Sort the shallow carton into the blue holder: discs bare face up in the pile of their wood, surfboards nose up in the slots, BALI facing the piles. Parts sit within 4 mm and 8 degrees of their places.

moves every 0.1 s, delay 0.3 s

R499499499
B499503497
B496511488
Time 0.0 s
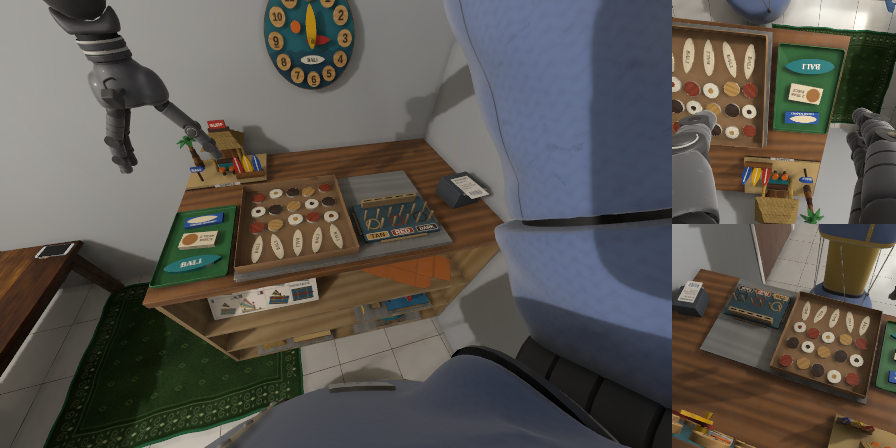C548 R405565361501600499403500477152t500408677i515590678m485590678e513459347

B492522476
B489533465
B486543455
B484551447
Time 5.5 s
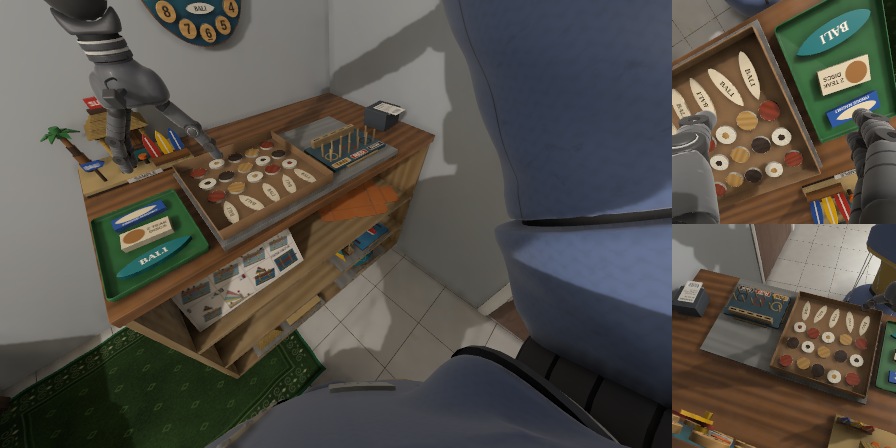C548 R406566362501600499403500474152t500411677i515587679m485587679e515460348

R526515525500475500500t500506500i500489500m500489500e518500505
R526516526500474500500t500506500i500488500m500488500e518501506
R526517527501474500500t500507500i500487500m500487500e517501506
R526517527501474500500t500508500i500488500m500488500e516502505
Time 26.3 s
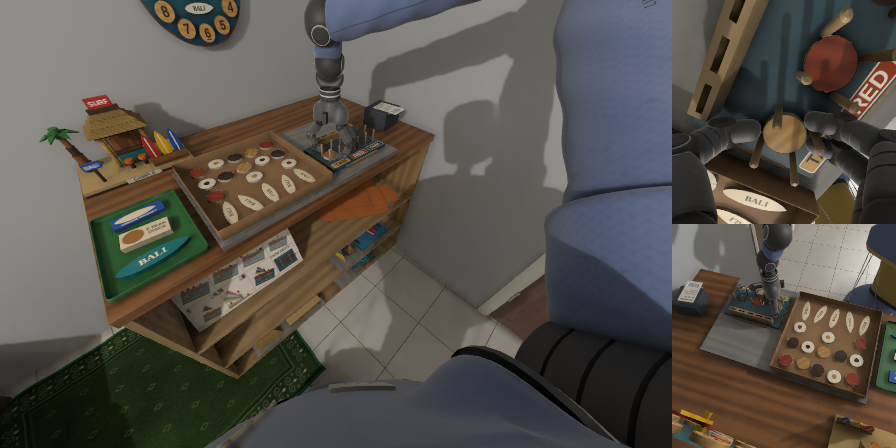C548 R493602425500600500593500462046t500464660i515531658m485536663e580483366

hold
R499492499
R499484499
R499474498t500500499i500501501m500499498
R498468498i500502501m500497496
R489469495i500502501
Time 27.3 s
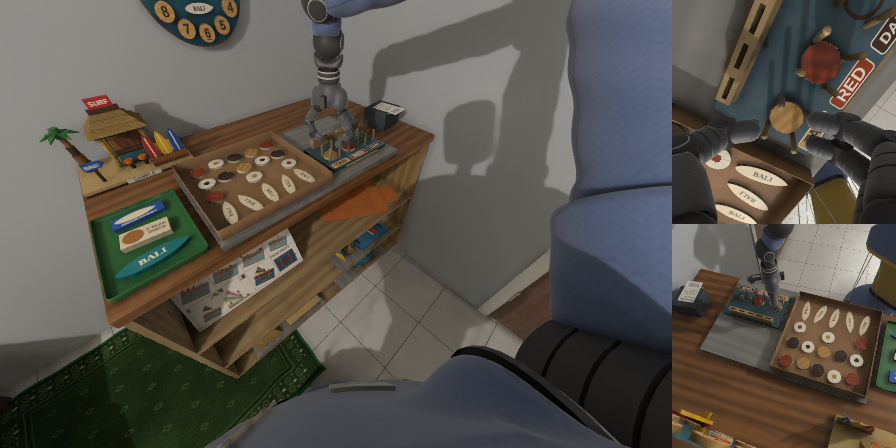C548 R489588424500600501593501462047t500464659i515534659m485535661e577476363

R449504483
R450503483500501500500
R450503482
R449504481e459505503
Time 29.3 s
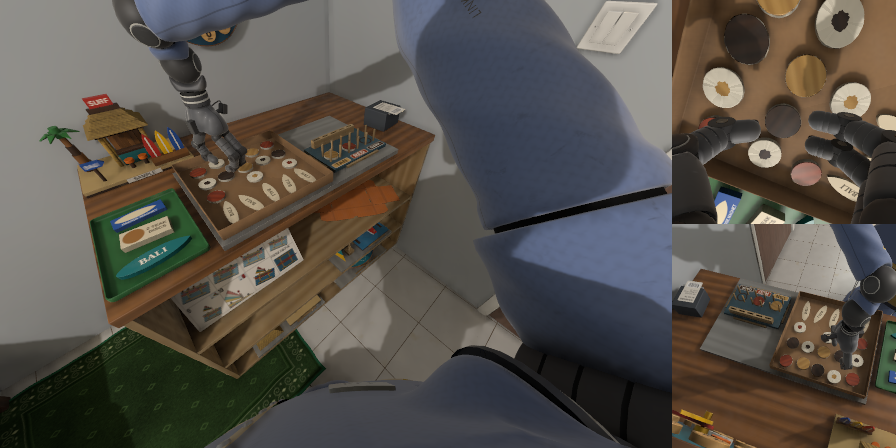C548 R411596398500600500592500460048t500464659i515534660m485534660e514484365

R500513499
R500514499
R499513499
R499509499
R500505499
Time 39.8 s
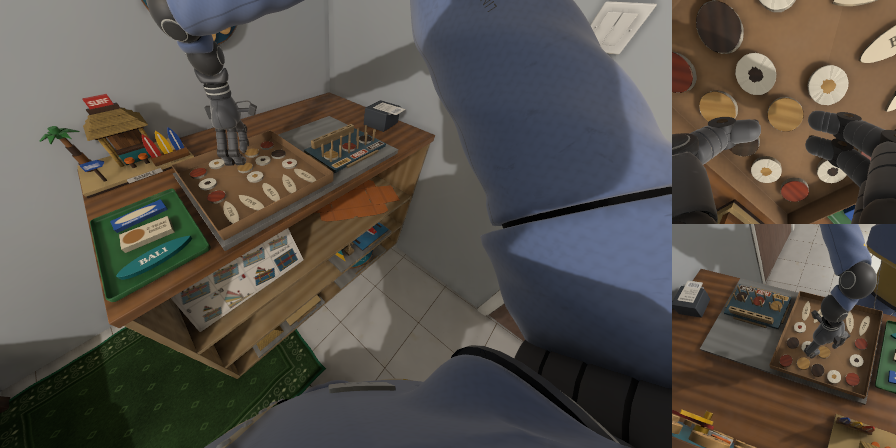C548 R420596408500600500503500400048t500464659i515534660m485535661e519483365

R499502499
R499507499
R500512499
R500514499
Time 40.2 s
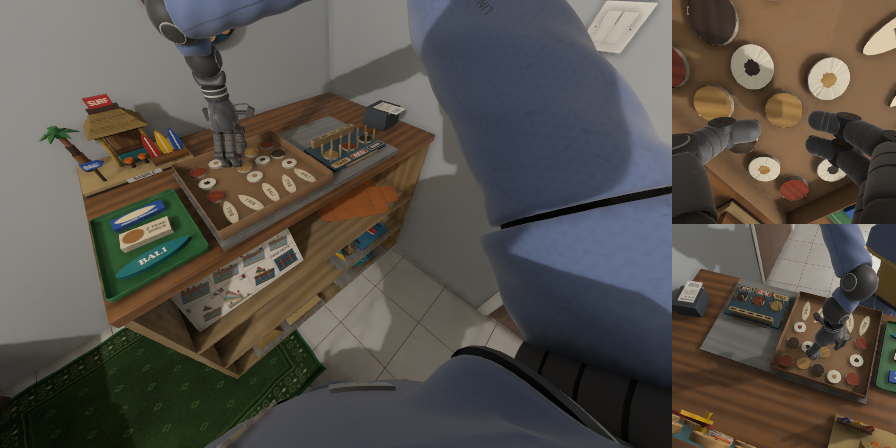C548 R419597408500600500503500400048t500464659i515534660m485535661e519483366

R500513499
R500509499
R500504499
hold
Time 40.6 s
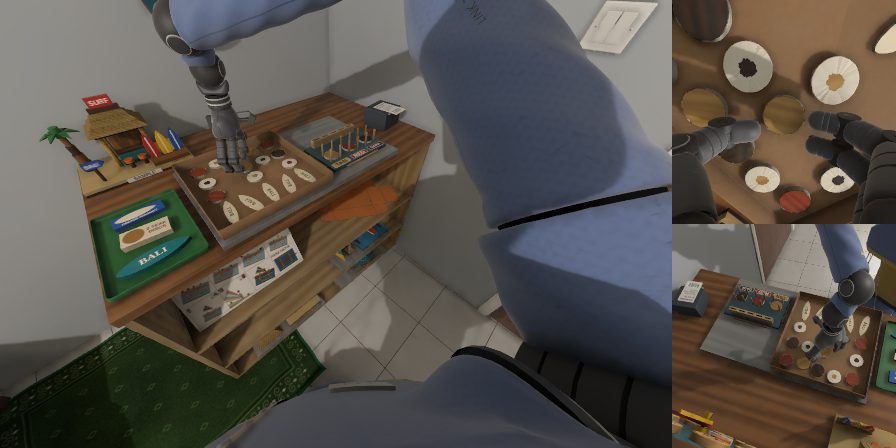C548 R420603408500600500503500400048t500464659i515534660m485535661e519487367

hold
Rt500504499i500496500m500496499
Ri500495500m500495499
Rt500504500i500495500
Rt500502500i500499500m500499500
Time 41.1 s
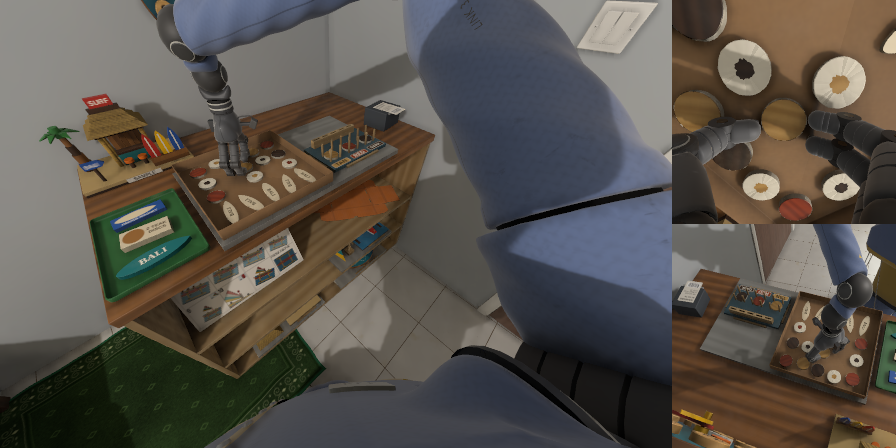C548 R420604408500600500503500400046t500465659i515533660m485534661e519488368

Rt500504499i500499499m500499499
R499499499t500506498i500497498m500498499
R499498499t500506498i500495498m500497499
R499492499
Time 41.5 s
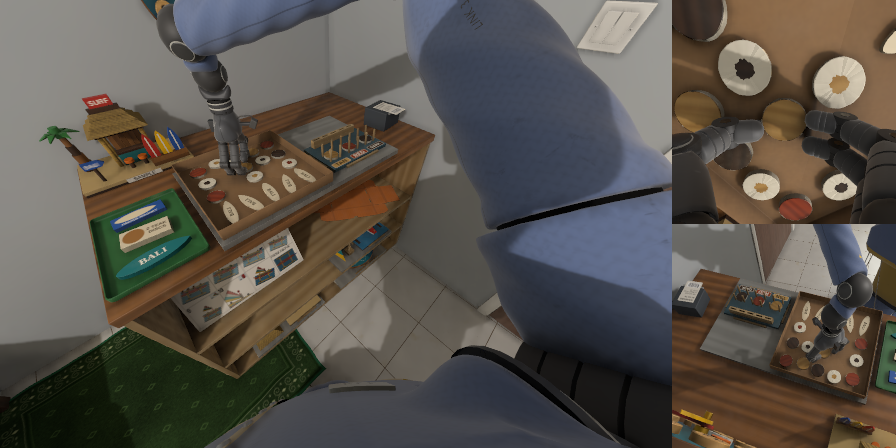C548 R420604408500600500503500400040t500468659i515531660m485531660e519488368

R500485499i500493498
R501472499t500505498m500498500
R505463500i500492498
R516463502500499500500
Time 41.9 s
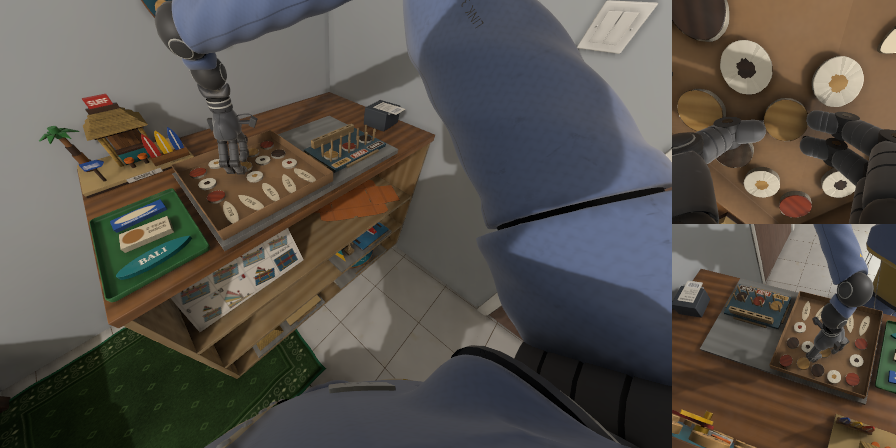C548 R420602408500600500503500400038t500469659i515533660m485528659e519487367

R529469505500498499500e522481494
R540482507500497499500e531485498
R546492508500497500500e538491501
R547498509500497500500
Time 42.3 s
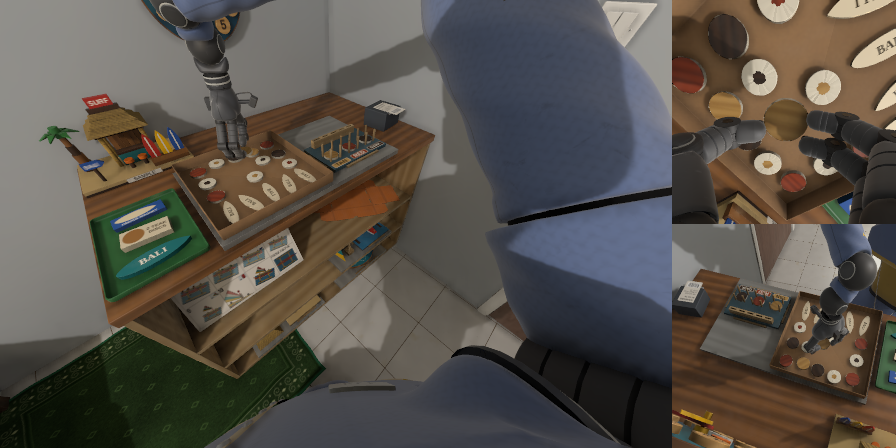C548 R427587410500600500504500400038t500469659i515533661m485527659e526477364

R547498510500496499500
R548499509500496499500
R548499508500497499500
R548498509500497500500e538497498
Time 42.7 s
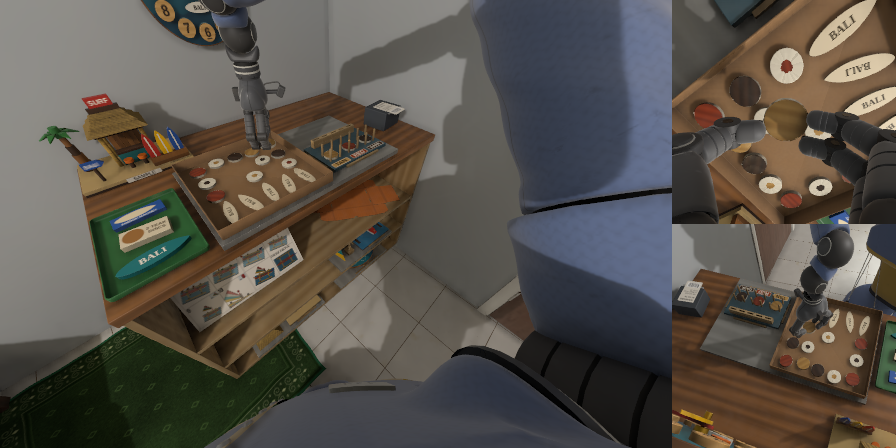C548 R447585414500600500510500400038t500469659i515533661m485527659e544473364

R547498509500496500500
R547499508500496499500
R546501508500497499500
R541502508500498499500
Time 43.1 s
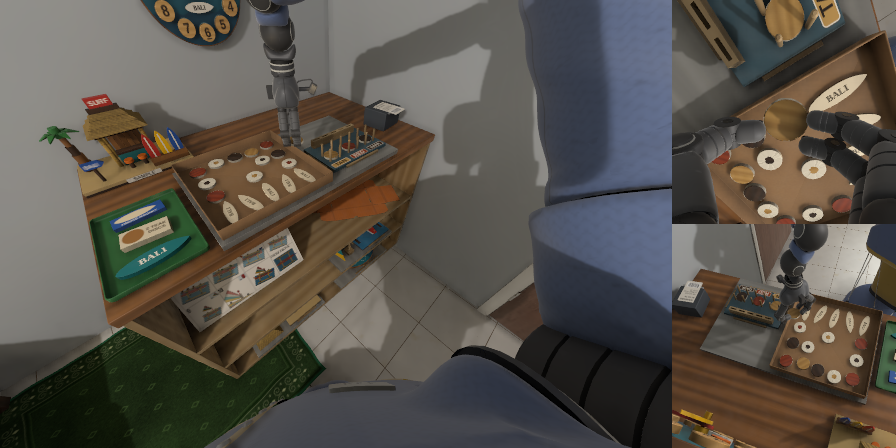C548 R468585418499600500515500401038t500469659i515533661m485527659e562472363

R535504506e523503498
R525505504e515503499
R515504502e509503500
R507502501
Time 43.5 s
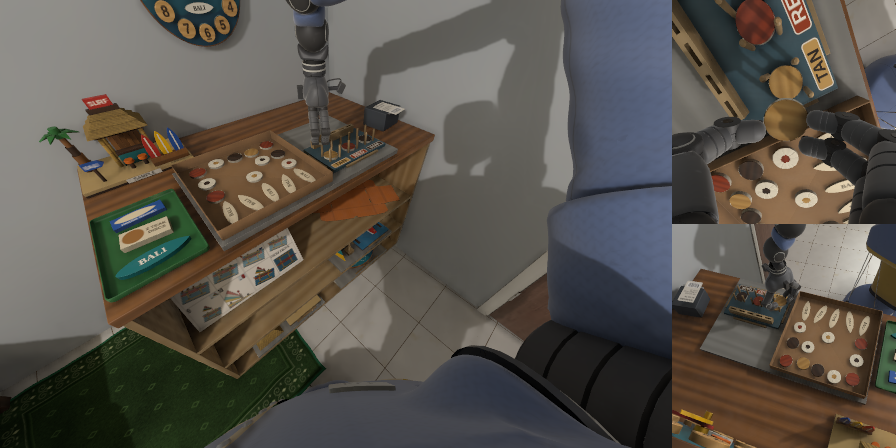C548 R486587421500600500519500402038t500469659i515533661m485527659e575473361

Rt500506498i500491497
hold
hold
R499501499500499500500
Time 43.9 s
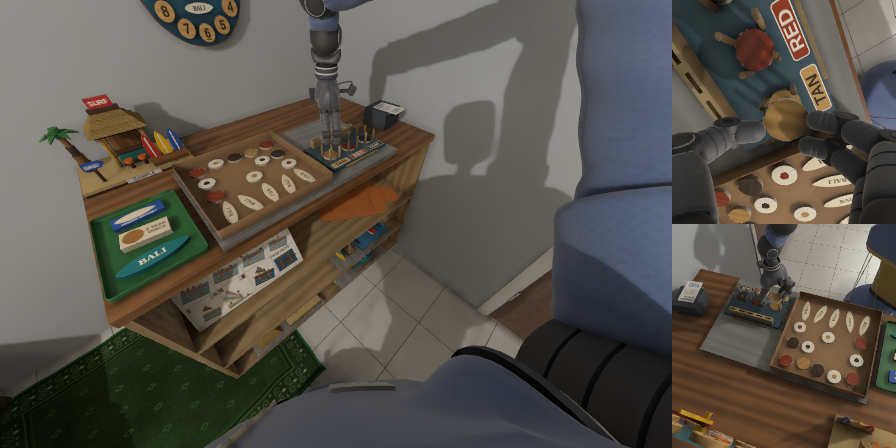C548 R491588422500600500518500402038t500469659i515533661m485527659e578473360

R500505499
R500510499
R500513499
R499516499
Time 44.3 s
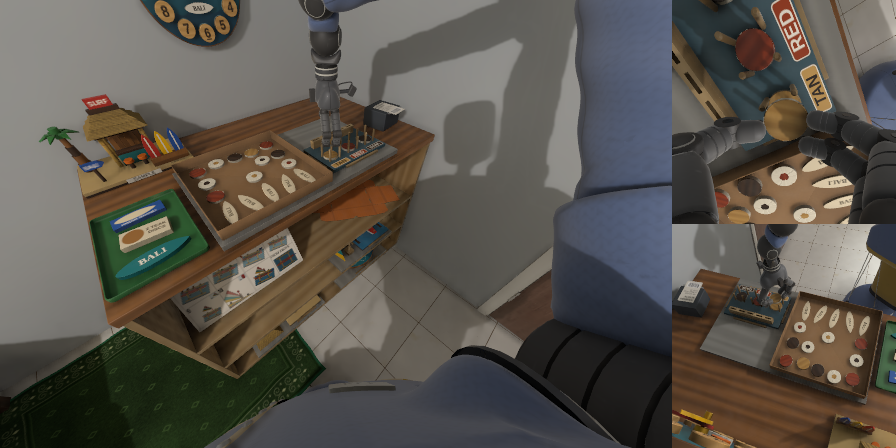C548 R491590422500600500519500402038t500469659i515533661m485527659e578474361

R499516499
R500514499
R500510498
R499504498
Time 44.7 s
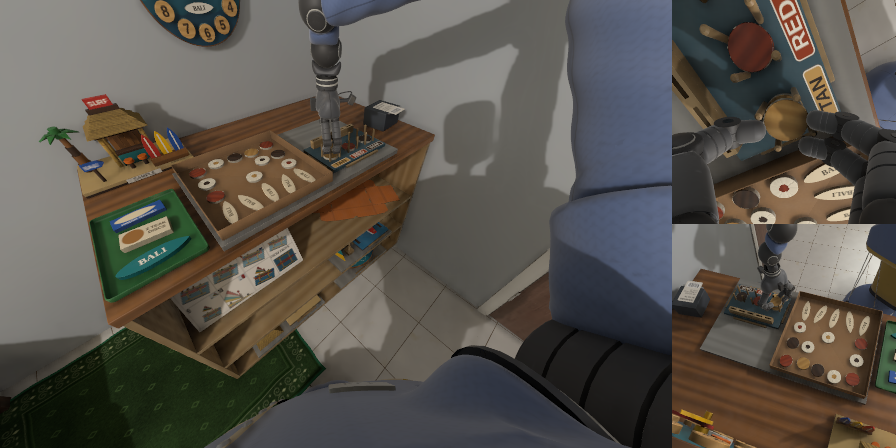C548 R491597422500600500519500402038t500469659i515533661m485527659e578478363

R499500499
hold
hold
Rt500503499i500495499
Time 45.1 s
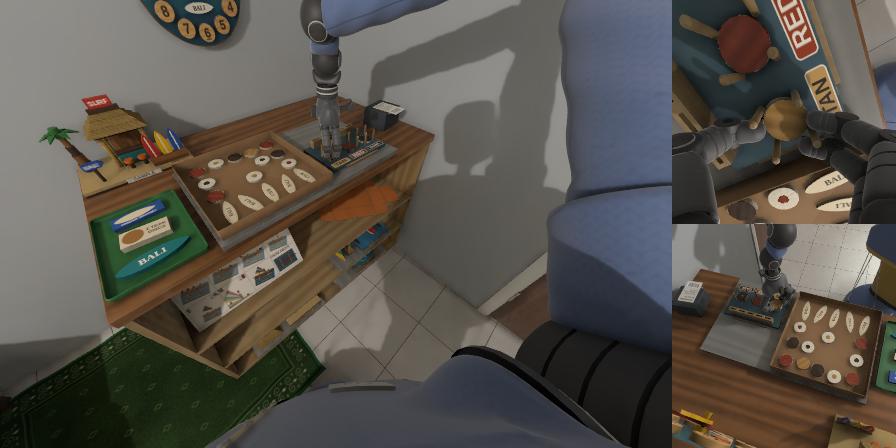C548 R491600422500600500519500402038t500469659i515532661m485527659e579479364

Rt500500499i500499500
Rt500498500i500502500m500502500
Rt500497500i500503500m500503500
Rt500496500i500505503m500505500
Rt500496500i500502501m500505500
Ri500500499m500504501
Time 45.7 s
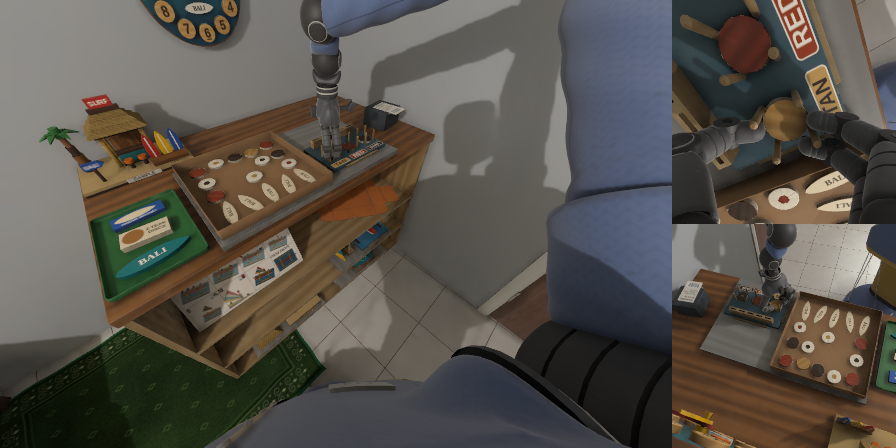C548 R491600422500600500519500402040t500468659i515534661m485528659e579479364

Rm500503501
hold
hold
R500492499
R499485499
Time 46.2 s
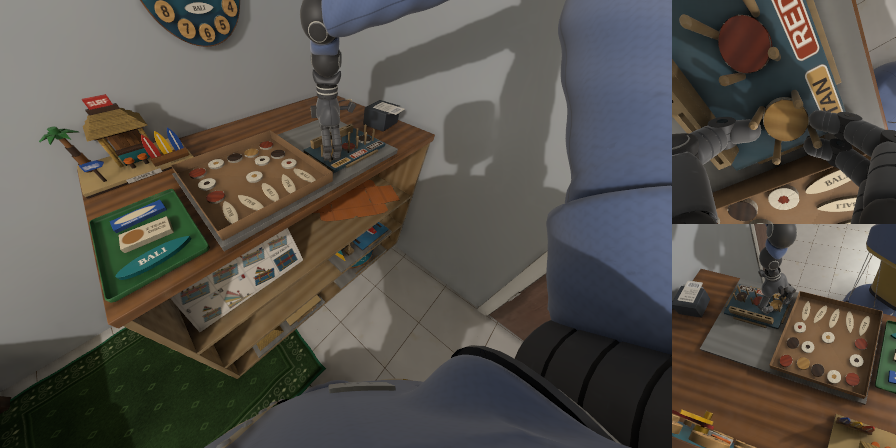C548 R491600422500600500519500402048t500464659i515535661m485534660e579479364

R499476498
R497470498e495486492
R489469500500497500500e487484493
R478474502500494500500
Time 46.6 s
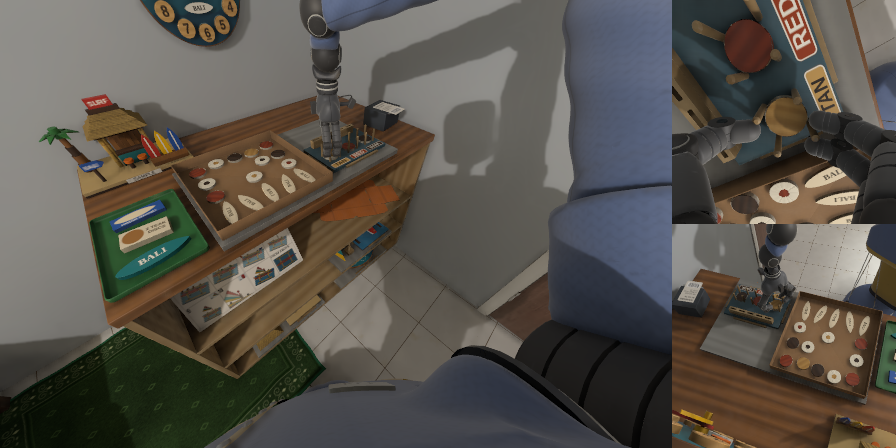C548 R491595422500600500519500402048t500464659i515535661m485534660e579477362

R466486505500491499500
R456498507500488499500
R451504508500486500500
R451506508501486500500
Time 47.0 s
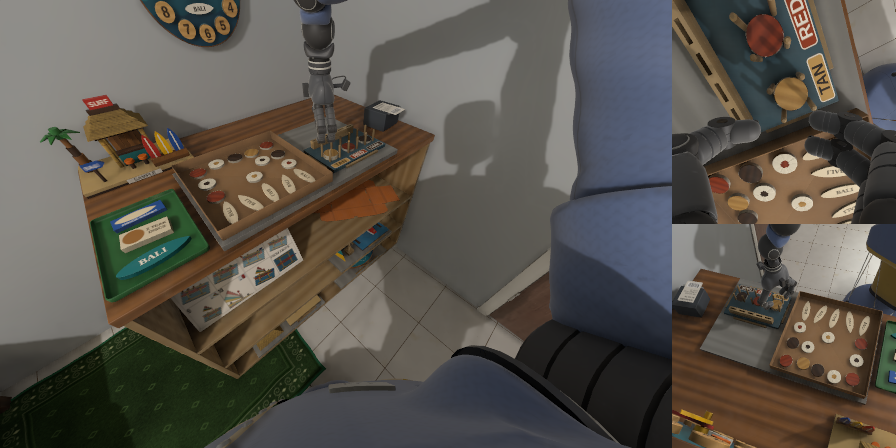C548 R482584424500600500527500404048t500464659i515535661m485534660e570471361

R455507506501488500500e454507505
R457510505501490500500e456509505
R463514505501493501500e464514507
R471518504
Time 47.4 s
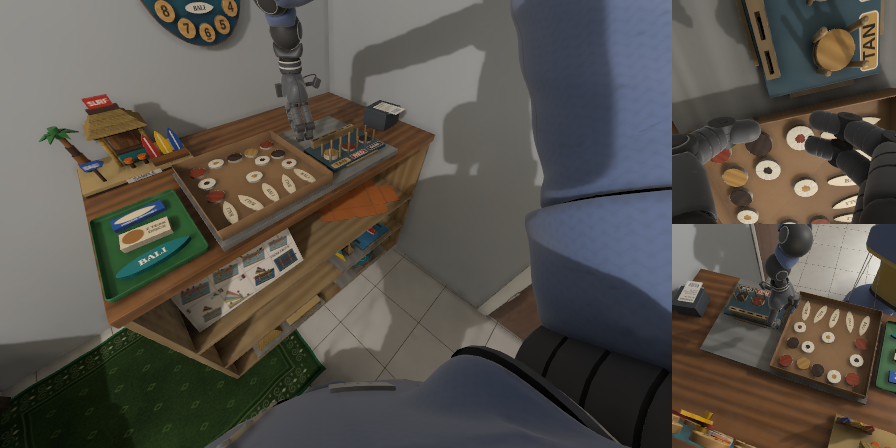C548 R462588428501600499546499411048t500464659i515535661m485534660e549473364

R481517502500499501500
R488511501
R494505499501500500500
hold
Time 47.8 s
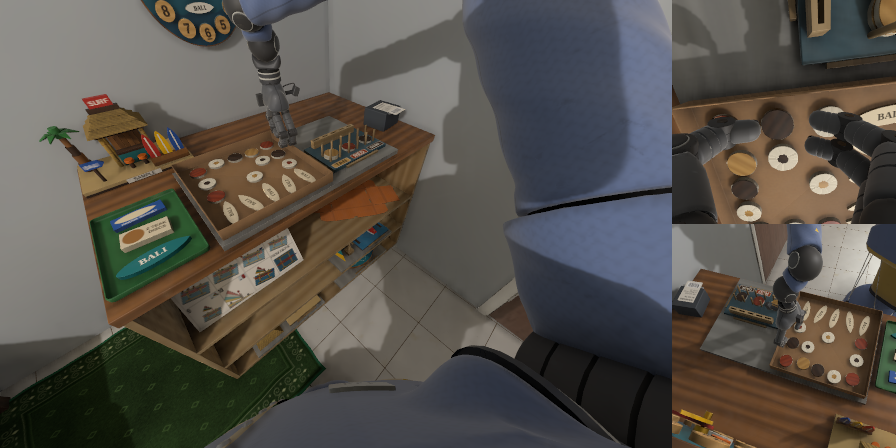C548 R449595430500600499552499414048t500464659i515535661m485534660e537478366

hold
hold
R499503499
R499508499
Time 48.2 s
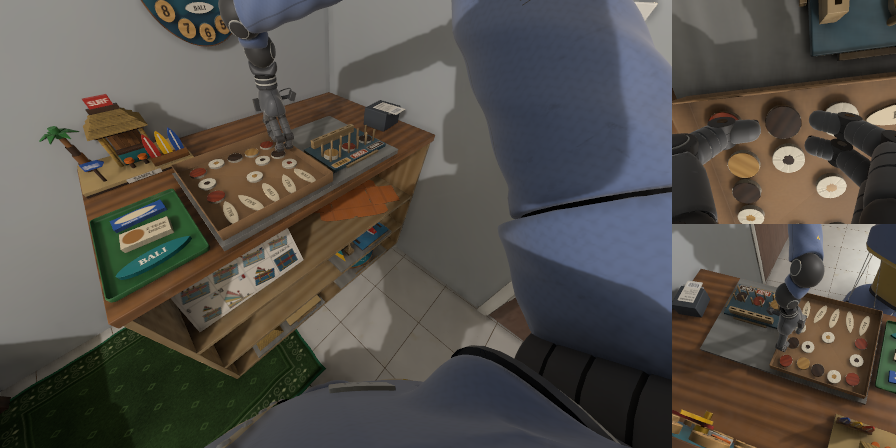C548 R448597430500600500552500414048t500464659i515535661m485534660e535479367

R499512499
R500513499
R500512498
R500509498
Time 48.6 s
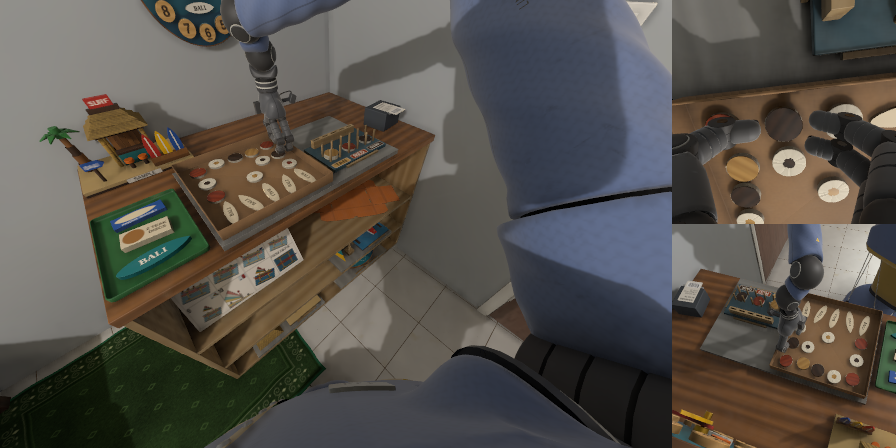C548 R448600430500600500552500414048t500464659i515535661m485534660e535481368

R499505498
R499501499
hold
hold
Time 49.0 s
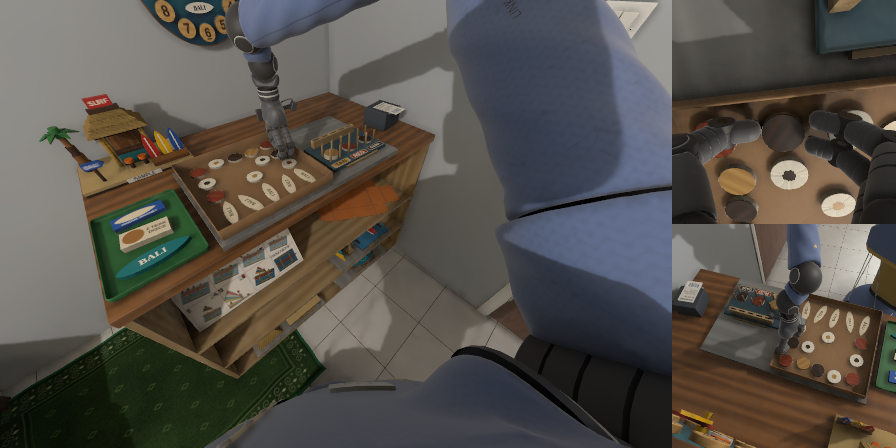C548 R448605430500600500552500414048t500464659i515535661m485534660e536484369

Rt500504500i500496500m500496500
Ri500495500m500495500
Rt500504500m500495500
Ri500499500m500499500
Rt500504499i500499499m500499499
